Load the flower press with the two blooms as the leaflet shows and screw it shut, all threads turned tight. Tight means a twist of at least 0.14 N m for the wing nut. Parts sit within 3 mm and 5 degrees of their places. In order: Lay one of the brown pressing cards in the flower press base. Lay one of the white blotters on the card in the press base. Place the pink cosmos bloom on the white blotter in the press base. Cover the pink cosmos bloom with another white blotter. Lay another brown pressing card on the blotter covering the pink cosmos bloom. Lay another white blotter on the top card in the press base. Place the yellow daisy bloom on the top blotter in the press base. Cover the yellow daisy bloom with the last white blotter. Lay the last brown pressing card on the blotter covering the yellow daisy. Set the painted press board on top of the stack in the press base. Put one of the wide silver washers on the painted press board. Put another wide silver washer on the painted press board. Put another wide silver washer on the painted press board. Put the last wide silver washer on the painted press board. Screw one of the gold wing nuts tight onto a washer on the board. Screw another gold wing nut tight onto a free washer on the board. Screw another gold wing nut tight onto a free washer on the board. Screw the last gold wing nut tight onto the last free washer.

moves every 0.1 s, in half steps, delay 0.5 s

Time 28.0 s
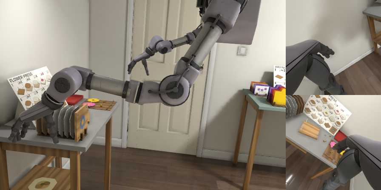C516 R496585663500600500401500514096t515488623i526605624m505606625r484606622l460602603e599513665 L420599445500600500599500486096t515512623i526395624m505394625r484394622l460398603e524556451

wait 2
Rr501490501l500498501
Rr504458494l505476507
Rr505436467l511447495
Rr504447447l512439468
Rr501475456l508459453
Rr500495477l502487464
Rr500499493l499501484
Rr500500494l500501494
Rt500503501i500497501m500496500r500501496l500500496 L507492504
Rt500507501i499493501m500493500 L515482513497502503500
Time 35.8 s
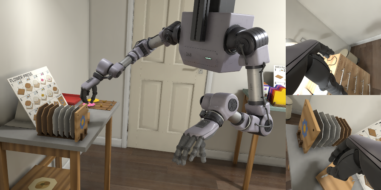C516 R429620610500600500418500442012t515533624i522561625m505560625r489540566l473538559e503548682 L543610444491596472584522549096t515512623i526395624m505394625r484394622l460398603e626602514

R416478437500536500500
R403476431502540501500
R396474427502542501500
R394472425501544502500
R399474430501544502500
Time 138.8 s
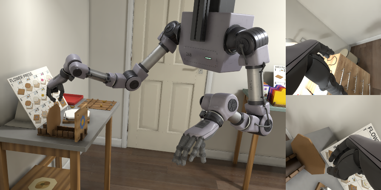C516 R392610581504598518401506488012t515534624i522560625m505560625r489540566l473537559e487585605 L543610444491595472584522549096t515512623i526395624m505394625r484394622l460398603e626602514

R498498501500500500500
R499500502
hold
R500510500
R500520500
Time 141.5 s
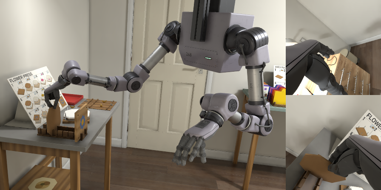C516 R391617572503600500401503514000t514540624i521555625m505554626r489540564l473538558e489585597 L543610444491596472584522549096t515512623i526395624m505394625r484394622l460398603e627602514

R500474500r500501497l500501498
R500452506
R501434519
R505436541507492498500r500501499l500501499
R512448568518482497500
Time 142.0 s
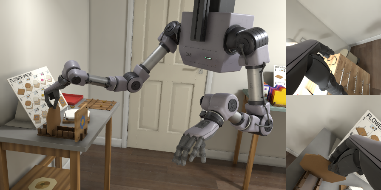C516 R391617572503600500401503514000t514540625i521555625m505554626r489540560l473537554e489585597 L543610444491596472584522549096t515512623i526395624m505394625r484394622l460398603e627602514

R520470597532468498500
R527490626546452498500i499493497r500502499l500501499
R531506640557442497500
R535514643563436499500
R535524633568428496500
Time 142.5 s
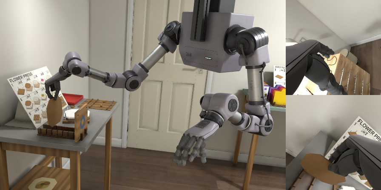C516 R391605576503600501401503512000t515541625i521555625m505554625r488541557l473539552e486583600 L543610444491596472584522549096t515512623i526395624m505394625r484394622l460398603e627602514

R535536612572424495500
R533544590575420492500
R533544576577418491500
R534540564578414489500
R534536549576412488500
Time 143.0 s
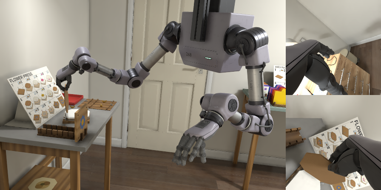C516 R398602609494591542404507472000t515541625i521555625m505554625r488543556l472540551e491586629 L543610444491596472584522549096t515512623i526395624m505394625r484394622l460398603e627602514

R537532531574410488500
R541532518572408487500
R545532504570410488500
R547530495565412491500
R549534487558414491500
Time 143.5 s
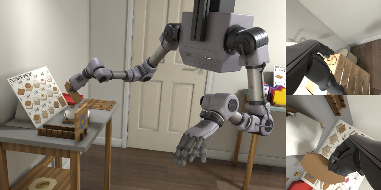C516 R405610633453550573445548432000t515541625i521555625m505554625r488543556l472540551e506582657 L543610444491596472585522549096t515512623i526395624m505394625r484394622l460398603e627602514

R552540484555416490500
R546542484546428492500
R535542487537440494500
R521534493526458495500
R507516498513482497500
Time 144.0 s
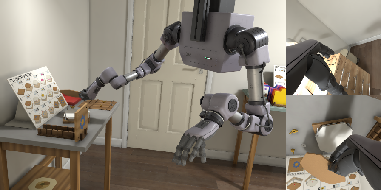C516 R413617636412520542497588452000t515541625i521555625m505554625r488543556l472540551e519572675 L543610445491596472585522549096t515512623i526395624m505394625r484394622l460398603e627602514

R500504500
hold
R500500500500500500500
hold
hold
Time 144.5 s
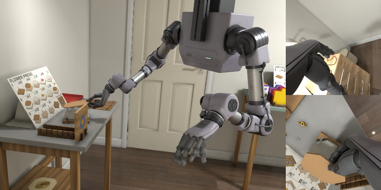C516 R425628630403520485520598501000t515541625i521555625m505554625r488543556l472540551e525566681 L543610444491596472585522549096t515512623i526395624m505394625r484394622l460398603e627602514

R498506501504498499500
R498514501509498498500
R498524501509498498500
R500532500
R500536500
R502532501502500501500
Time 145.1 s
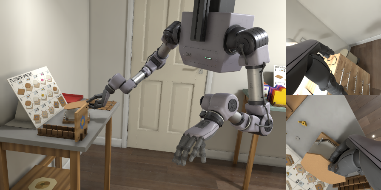C516 R425628630404521484521598504000t515541625i521555625m505554625r488543556l472540551e526567680 L543610444491596472584522549096t515512623i526395624m505394625r484394622l460398603e627602514

R502518501t501514495
R500506500t500511496i500494498m500494497
Rt500504499i500498499m500498499
Rt500499500i500501500m500501500
hold
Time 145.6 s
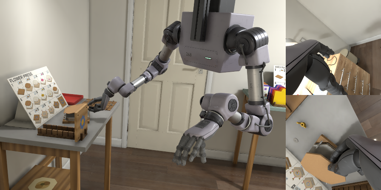C516 R424635630404523483521597509000t515541625i521555625m505554625r488543556l472540551e530576674 L543610444491596472584522549096t515512623i526395624m505394625r484394622l460398603e627602514

Rt500499500i500501500m500501500
Ri500501500m500501500
Rt500497500i500503500m500503500
Rt500494500i500505500m500505500r500499503l500499502
Rm500504500r500499505l500498505
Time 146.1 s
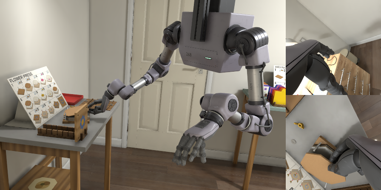C516 R425637630404522483521597510001t514539625i521556625m505555626r488543556l472540551e531578672 L543610444491596472584522549096t515512623i526395624m505394625r484394622l460398603e627602514

Rt501497500i500502500r500499505l501498506
Ri500499500r500499505l500499505
Ri500499500r500499505l500500504
R500500500501500498500r500499504
R500500500501500490500r500499503
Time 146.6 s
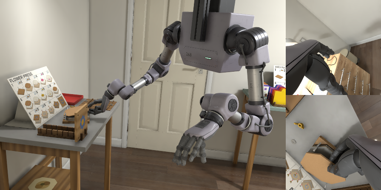C516 R425637630404523483521597510008t514536625i522559625m505558626r488543556l472540551e531578672 L543610444491596472584522549096t515512623i526395624m505394625r484394622l460398603e627602514

R499500502499500481500r500499502
R498498501500502471500
R498500501501502467500
R499500498501502465500
R502502501501502465500
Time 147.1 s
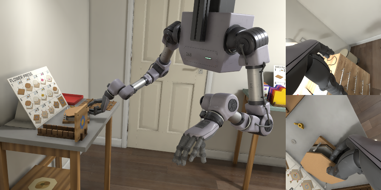C516 R425637630404523483522597510012t515533625i522561625m505560626r489541564l473538559e531578672 L543610444491596472584522549096t515512623i526395624m505394625r484394622l460398603e627602514

R506502502502502471500
R508502502502500480500
R510504501502500486500
R510502501501500490500
R510502501502500494500
